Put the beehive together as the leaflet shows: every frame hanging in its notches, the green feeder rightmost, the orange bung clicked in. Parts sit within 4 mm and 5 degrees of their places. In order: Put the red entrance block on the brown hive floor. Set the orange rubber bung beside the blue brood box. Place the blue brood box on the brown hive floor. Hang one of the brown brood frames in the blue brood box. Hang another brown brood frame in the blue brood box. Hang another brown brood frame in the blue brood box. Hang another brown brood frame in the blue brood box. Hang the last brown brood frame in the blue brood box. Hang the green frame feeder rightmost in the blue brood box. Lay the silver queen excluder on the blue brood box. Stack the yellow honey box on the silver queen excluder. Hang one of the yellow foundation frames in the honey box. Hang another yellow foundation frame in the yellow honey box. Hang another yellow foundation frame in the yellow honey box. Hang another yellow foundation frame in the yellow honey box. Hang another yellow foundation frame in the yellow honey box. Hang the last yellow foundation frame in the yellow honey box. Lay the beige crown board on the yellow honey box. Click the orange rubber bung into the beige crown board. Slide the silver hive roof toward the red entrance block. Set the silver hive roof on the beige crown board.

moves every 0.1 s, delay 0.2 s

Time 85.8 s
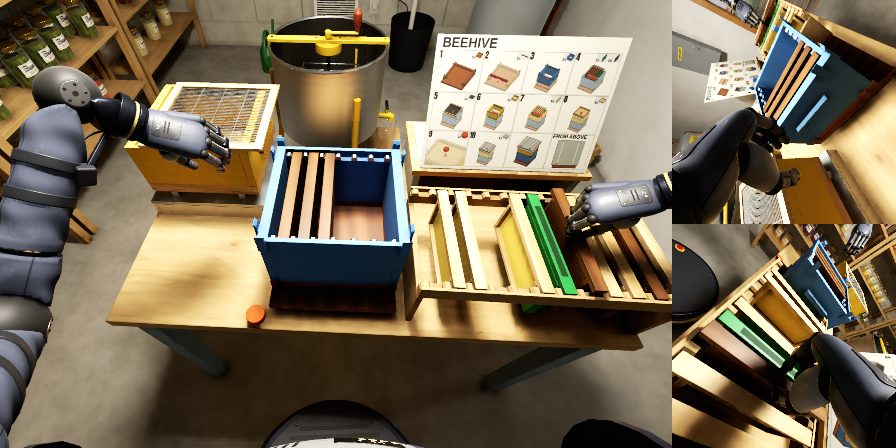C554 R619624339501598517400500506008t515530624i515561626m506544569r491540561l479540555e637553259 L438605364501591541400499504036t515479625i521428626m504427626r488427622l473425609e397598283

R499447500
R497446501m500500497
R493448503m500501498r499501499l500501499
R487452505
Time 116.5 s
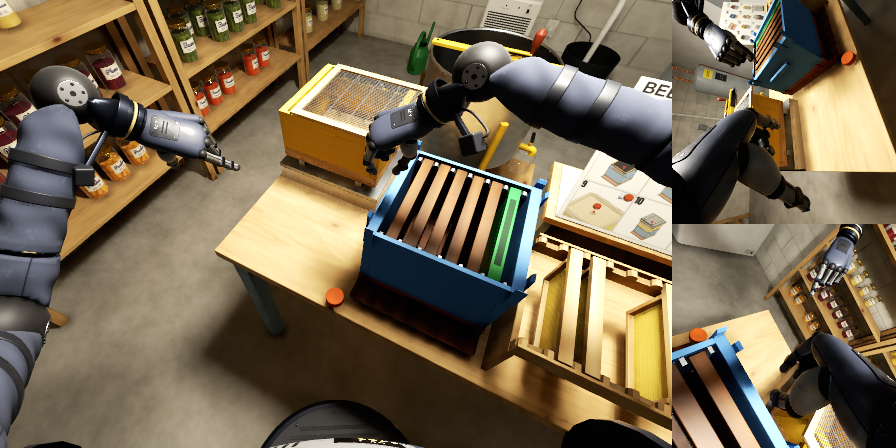C554 R524603360501599515400501503014t514526624i515567625m506543574r490541565l479539559e611556302 L438605364501591541400499504071t515512623i515394624m506457574r490460567l479461559e398598286

Re500497500 B500500544
L501499500 B499500532
R502500500500500500500 B499500520
L502500500 B501500508
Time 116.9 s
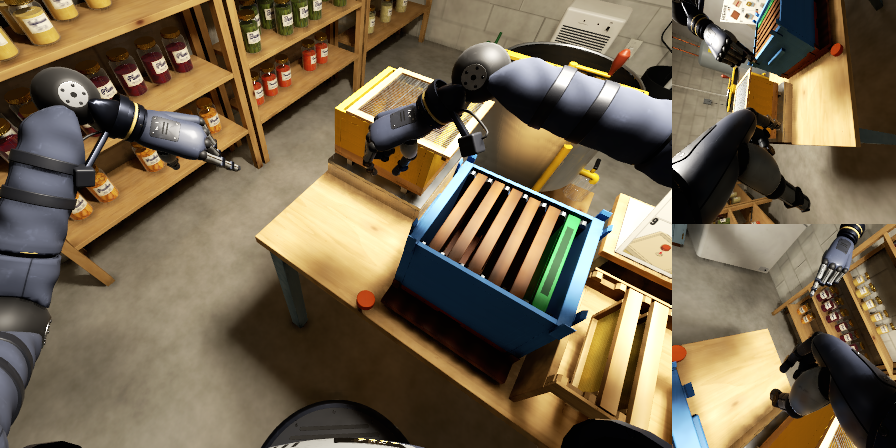C554 R524604360502599515400501503014t514526624i515567625m506543574r490541565l479539559e610557303 L438606364501591541400499504071t515512623i515394624m506457574r490460567l479461559e397598284

R502500500 L503500501 B510500501
L502500502500500500500 B524500498
B538500498
B548500497
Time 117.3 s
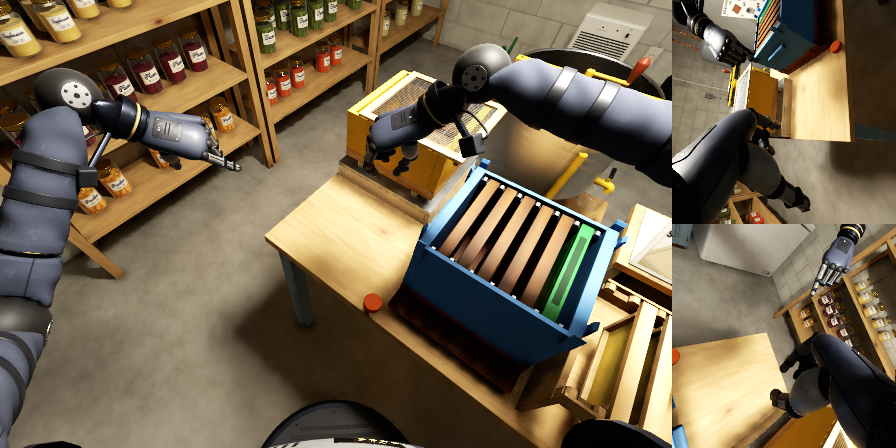C553 R524604360502599516400501503014t514526624i515567625m506543574r490541565l479539559e608556305 L439605365501591542400499504071t515512623i515394624m506457574r490460567l479461559e397598283

B555500497
B556500497
R501499499 B551500498
B541500499
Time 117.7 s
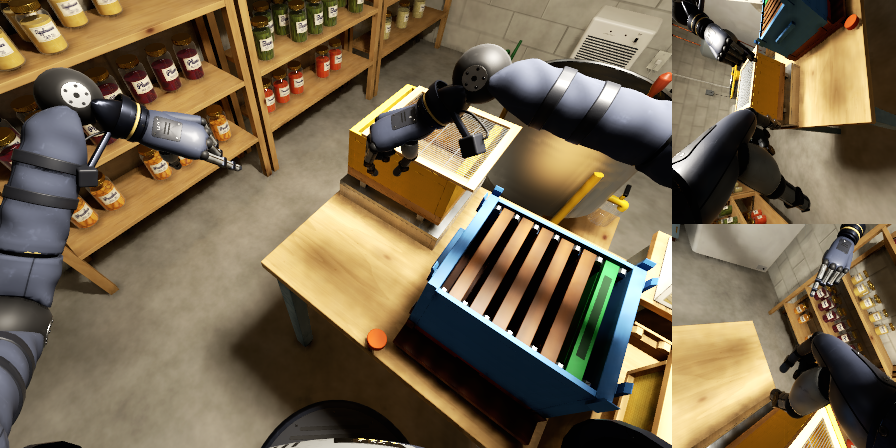C554 R524604360502599515400501503014t514526624i515567625m506543574r490541565l479539559e609556301 L439606364501591541400499504071t515512623i515394624m506457574r490460567l479461559e397598279

L500499497 B528500500
B512500500
B502500495
B499500486
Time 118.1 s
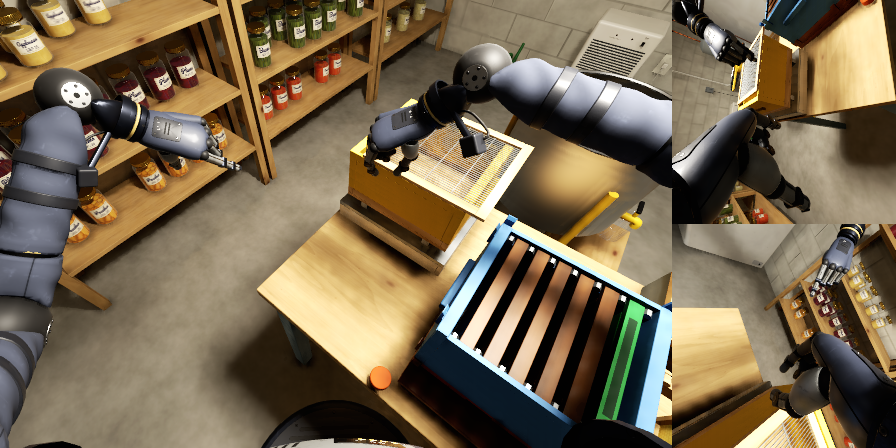C554 R524605359502599514400501503014t514526624i515567625m506543574r490541565l479539559e609556303 L439606364501591541400499504071t515512623i515394624m506457574r490460567l479461559e397598281

B499500474
L502501502 B500500462
R502502502 B500500451
L502500501 B500500442
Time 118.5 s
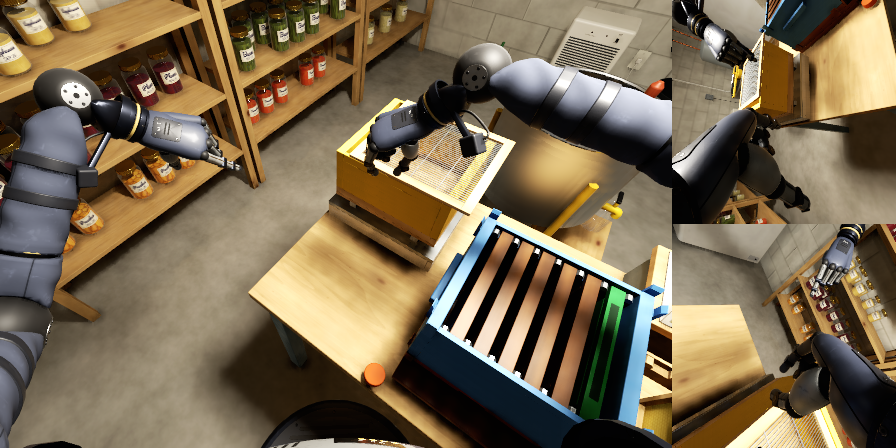C554 R524604360502599515400501503014t514526624i515567625m506543574r490541565l479539559e608556307 L439606364501591542400500504071t515512623i515394624m506457574r490460567l479461559e396598282

R502499498 B500500434
B500500428
B500500425
B500500423
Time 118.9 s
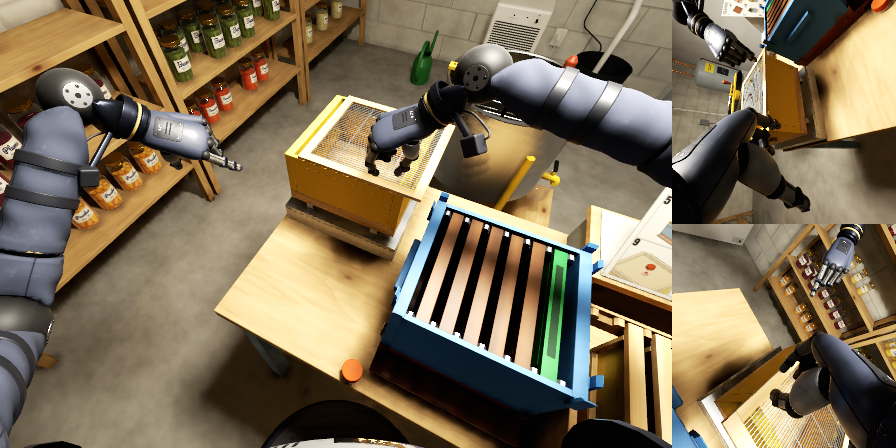C554 R525604360502599515400501503014t514526624i515567625m506543574r490541565l479539559e607556308 L439606365501591542400500504071t515512623i515394624m506457574r490460567l479461559e395598280

B500500423
L501499499 B501500426
B501500431
B500500437
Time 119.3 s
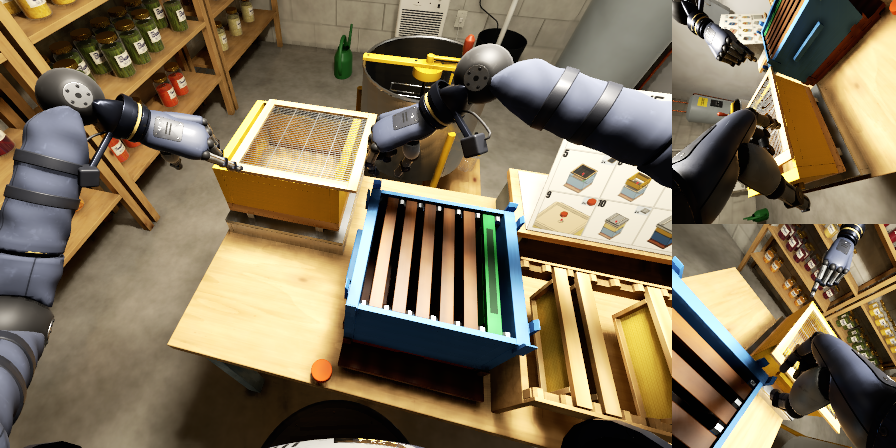C554 R525604359502599515400501503014t514526624i515567625m506543574r490541565l479539559e607556307 L439606364501591541400499504071t515512623i515394624m506457574r490460567l479461559e395598280

L499500500 B500500444
B500500454
B500500465
L498500500 B500500477
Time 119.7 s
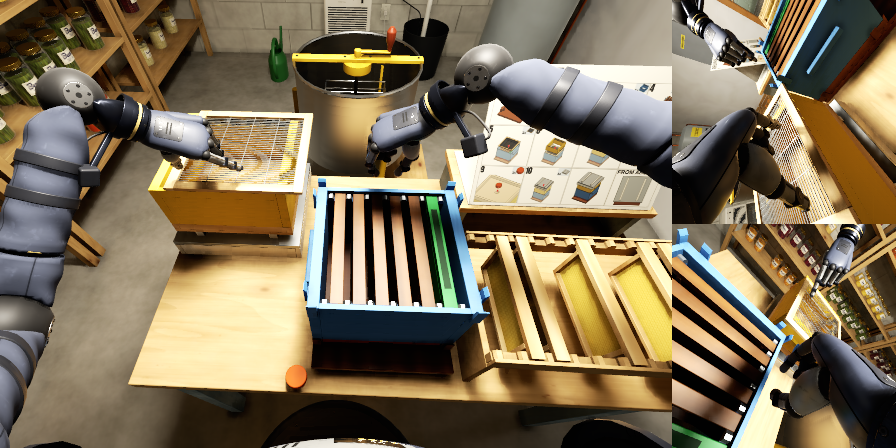C554 R525604359501599515400501503014t514526624i515567625m506543574r490541565l479539559e607556306 L439606365501591541400499504071t515512623i515394624m506457574r490460567l479461559e396598281

R498500500 B500500489
R497500500 L497500499
hold
hold
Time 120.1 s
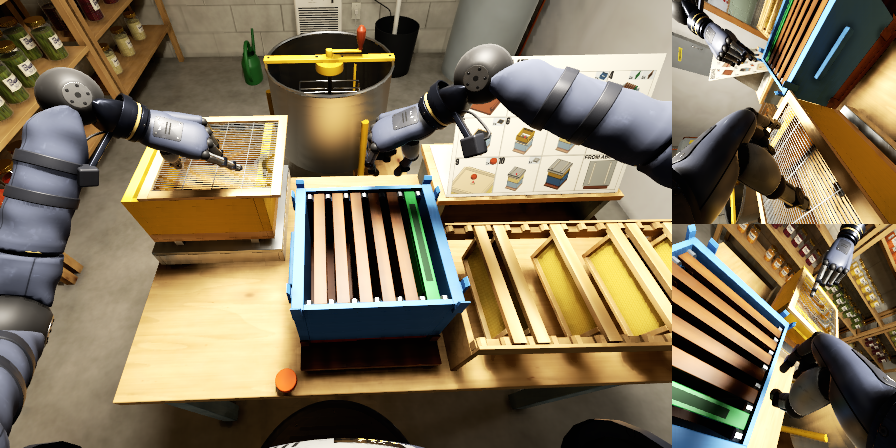C554 R524604359501599515400501503014t514526624i515567625m506543574r490541565l479539559e609556304 L439606365501591541400499504071t515512623i515394624m506457574r490460567l479461559e397598283

hold
R497500502499503501500t501497501i500504501 L498500502499497499500t500496501i500502500
R491500505498508502500t501489501i500512501 L494500504497493497500t500486502i500510502
R484501510497514503500t501481500i500520500 L488500506495487495500t500485501i500512501
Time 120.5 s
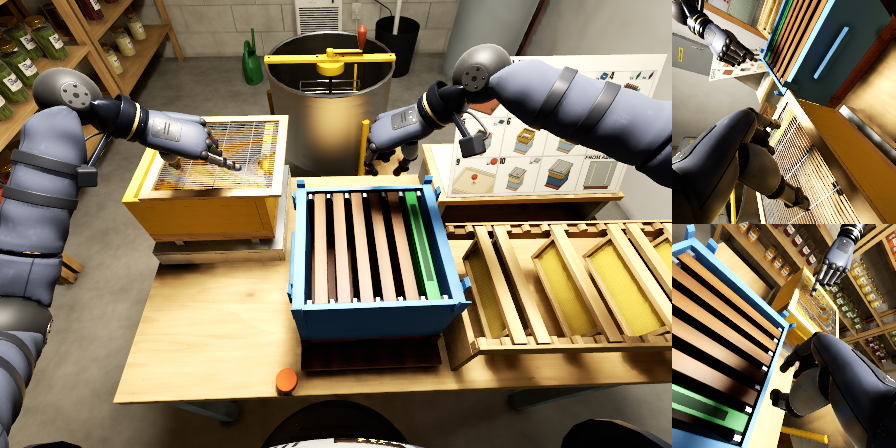C554 R524604360501599515400501503014t514526624i515567625m506543574r490541565l479539559e609556305 L438606364501591541400500504071t515512623i515394624m506457574r490460567l479461559e397598283

R478502514496519505500t500482500i500518500 L484499509493482493500t500495501i500507502
R474502517494524506500 L481499511492478492500t500489501i500515502m500500498r500500498l500500499
R471502518494526507500 L480499513492476491500t500497500i500505500m500499500r500500499l500500501
R470502519494527507500e478496514 L479500513491475491500t500488500i500511500m500500499r500500498l500500499
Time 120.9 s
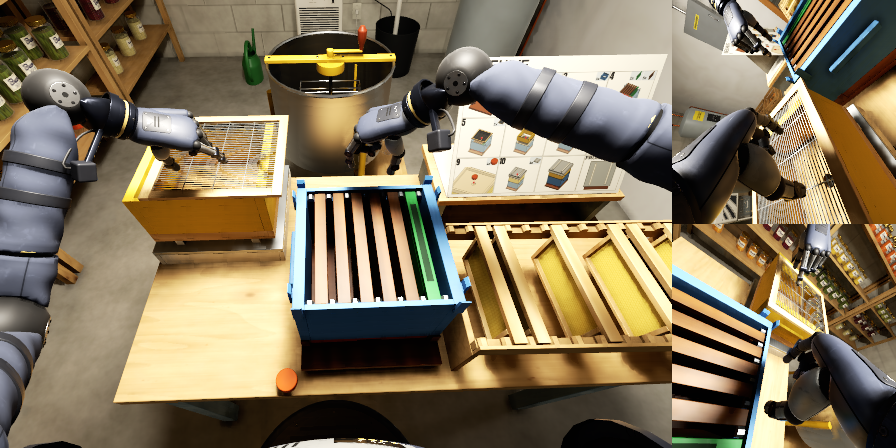C554 R516605364499600509404496527043t515507625i515587626m506543574r490541565l479539559e605557307 L433605367501594533402508481053t515499625i515405626m506457574r490460567l479461559e396598283

R470502518494527507500 L478500512491475491500t501479498i501519499m500500497r500500497l500500498
R471501518494527507500 L478499512491475491500t500503499i500499499m500500501r500500501l500500501
R471502518494527507500 L478499512491475491500i500492499l500500501
R471502519495527507500 L478500513491475491500i499486499r500500502
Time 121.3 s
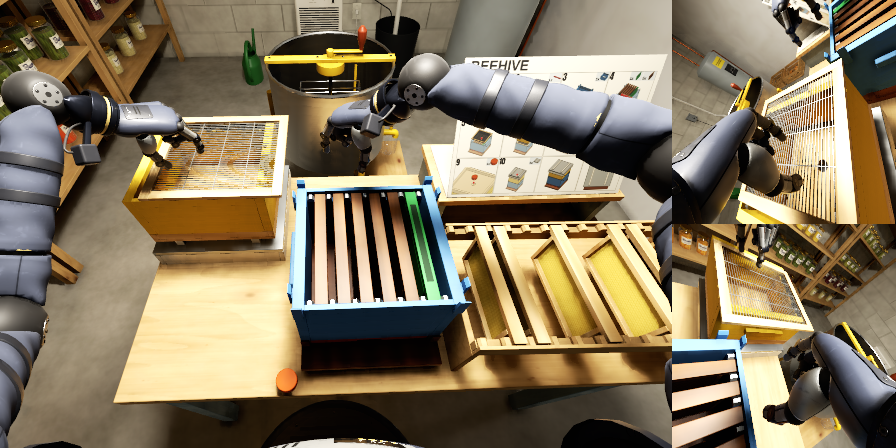C554 R503606372490600501423492563047t515504625i515589626m506543574r490541565l479539559e595556313 L424606372504598521418515445027t515482625i516424626m506457572r490460564l479461558e396598282

R471503519495527507500 L478501513491475491500
R471502518494527507500 L478502512491475491500
R471502517494527506500e462503510 L478502512491475491500
R473502516494525506500e463502508 L478503512491475491500
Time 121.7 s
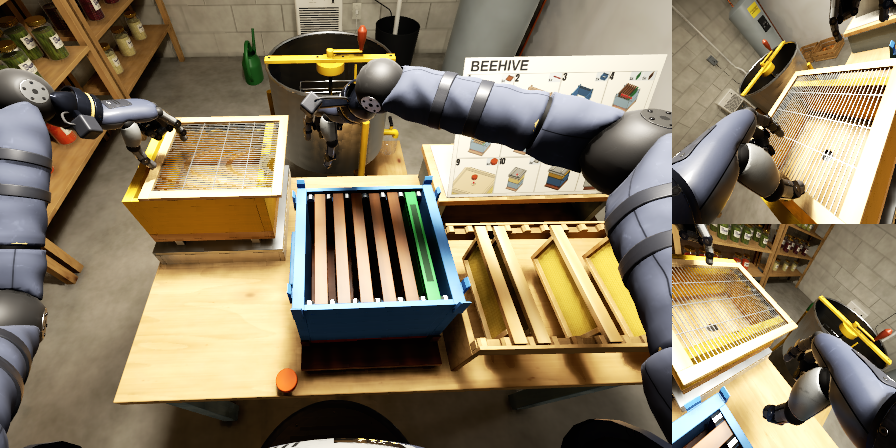C554 R490607380480598498455493589047t515504625i515589626m506543574r490541565l479539559e583558319 L414606378513599510447515417047t515495624i515411625m506456574r490460566l479461559e396597284

R477502515495522505500e465501506 L479503512491475491500
R483502511497517504500 L481503510492477492500
R489500506498511503500 L483503509493480493500
R496500502499505501500 L488502506495485495500
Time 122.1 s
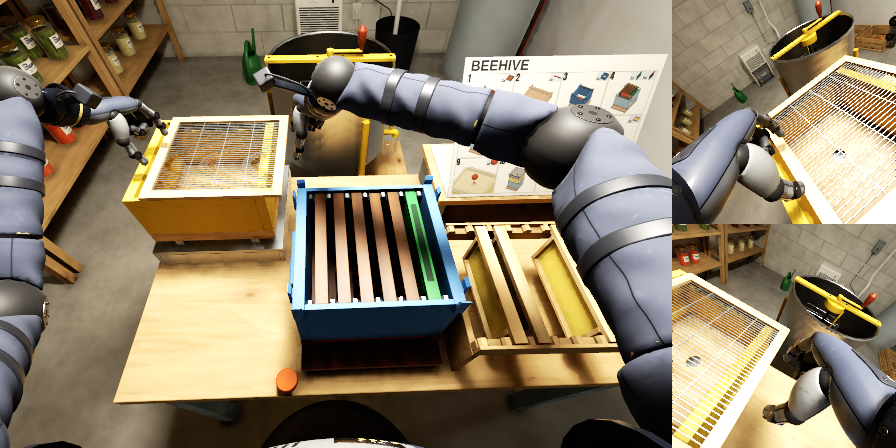C554 R479608387471596498489499599047t515504625i515589626m506543574r490541565l479539559e567559322 L405607383524597503484507402047t515496624i515411625m506456574r490460566l479461559e397595286

L493500504496490497500
R500500500 L497500502
R500500500
hold
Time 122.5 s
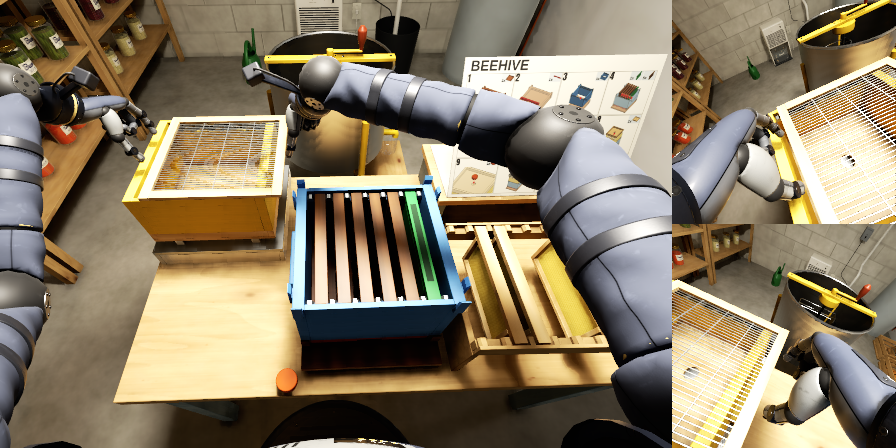C554 R476608388469595499496500600047t515504625i515589626m506543574r490541565l479539559e562559322 L400608385531595501504500400047t515496624i515411625m506456574r490460566l479461559e397593288

hold
hold
hold
R501500500
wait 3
R500505499 L500505499
R500510499 L500510499
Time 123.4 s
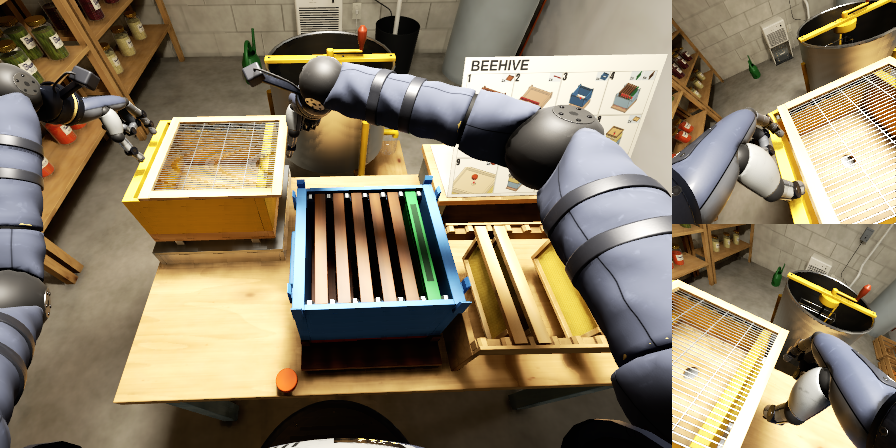C554 R477608388469595499496500600047t515504625i515589626m506543574r490541565l479539559e563559322 L400608385531595501504500400047t515496624i515411625m506456574r490460566l479461559e397593288

R500514499500501500500 L501513500
R500514499 L501514500
R500513499 L501513499
R500510499 L501510500
